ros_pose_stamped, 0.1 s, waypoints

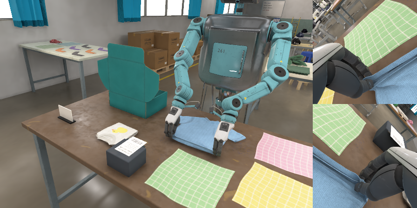R 634 -71 826, 5 0 -100, 100 -7 5, 0, tips 18 42 123, 22 57 126, 6 53 124. L 634 160 827, 5 0 -100, -99 -15 -5, 0, tips 15 -43 122, 21 -55 124, 4 -54 124. Base. Camera 1418 345 1395, -76 -50 -42, -56 83 3
right_pose: {position: {x: 0.6339, y: -0.0706, z: 0.8262}, orientation: {x: 0.733, y: 0.680, z: 0.017, w: 0.015}}
right_gripper: {position: 0.0000}
right_thumb: {thumb_x: 0.0179, thumb_y: 0.0415, thumb_z: 0.1232}
right_index: {index_x: 0.0219, index_y: 0.0568, index_z: 0.1256}
right_middle: {middle_x: 0.0063, middle_y: 0.0530, middle_z: 0.1243}
left_pose: {position: {x: 0.6344, y: 0.1602, z: 0.8270}, orientation: {x: -0.759, y: 0.651, z: -0.017, w: 0.016}}
left_gripper: {position: 0.0000}
left_thumb: {thumb_x: 0.0153, thumb_y: -0.0428, thumb_z: 0.1219}
left_index: {index_x: 0.0209, index_y: -0.0555, index_z: 0.1241}
left_middle: {middle_x: 0.0042, middle_y: -0.0545, middle_z: 0.1235}
base: {forward: 0.0000, left: 0.0000, turn_left: 0.000}

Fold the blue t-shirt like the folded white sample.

right_pose: {position: {x: 0.6361, y: -0.0716, z: 0.8242}, orientation: {x: 0.731, y: 0.681, z: 0.016, w: 0.018}}
right_thumb: {thumb_x: 0.0159, thumb_y: 0.0426, thumb_z: 0.1212}
right_index: {index_x: 0.0209, index_y: 0.0558, index_z: 0.1236}
right_middle: {middle_x: 0.0043, middle_y: 0.0600, middle_z: 0.1243}
left_pose: {position: {x: 0.6353, y: 0.1607, z: 0.8248}, orientation: {x: -0.758, y: 0.652, z: -0.018, w: 0.018}}
left_gripper: {position: 0.0072}
left_thumb: {thumb_x: 0.0153, thumb_y: -0.0328, thumb_z: 0.1239}
left_index: {index_x: 0.0209, index_y: -0.0625, index_z: 0.1251}
left_middle: {middle_x: 0.0043, middle_y: -0.0645, middle_z: 0.1255}
base: {forward: -0.0001, left: -0.0005, turn_left: 0.000}
